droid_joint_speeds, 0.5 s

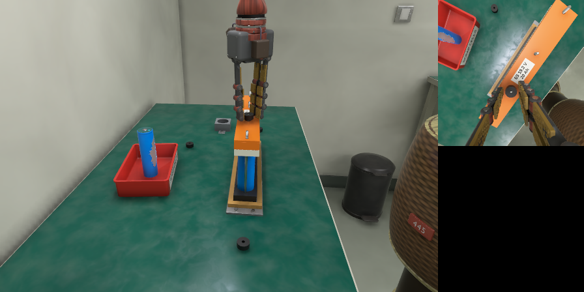R joints 28 13 25 97 0 45 -134, 512 -255 202, -1 0 -100, -96 -28 1, 34. Torso joints 293. Base. Camera 725 379 444, -19 -87 -45, -98 22 -1

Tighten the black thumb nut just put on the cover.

[0.01, 0.00, 0.00, 0.00, 0.01, 0.01, -1.08, 0.89, 0.000, 0.000, 0.000, 0.000]
